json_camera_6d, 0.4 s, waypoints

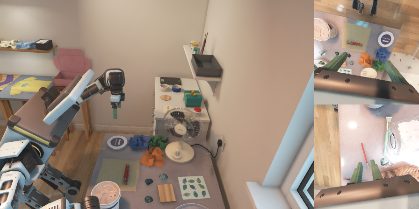R -260 566 935, -6 85 52, 93 -13 34, 24. L -233 38 1307, -6 86 52, 3 -51 86, 110. Base. Camera 1129, 6 -85 -52
{"right": {"position": [-0.260, 0.566, 0.935], "rotation": [-0.358, -0.503, 0.787, 0.932, -0.134, 0.338], "gripper": 0.024}, "left": {"position": [-0.233, 0.038, 1.307], "rotation": [-0.998, -0.067, -0.006, 0.029, -0.514, 0.857], "gripper": 0.110}, "base": [0.000, 0.000, 0.000]}

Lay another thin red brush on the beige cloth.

{"right": {"position": [-0.266, 0.632, 0.940], "rotation": [-0.369, -0.498, 0.784, 0.927, -0.137, 0.349], "gripper": 0.024}, "left": {"position": [-0.233, 0.038, 1.307], "rotation": [-0.998, -0.067, -0.006, 0.029, -0.515, 0.857], "gripper": 0.110}, "base": [0.000, 0.000, 0.000]}
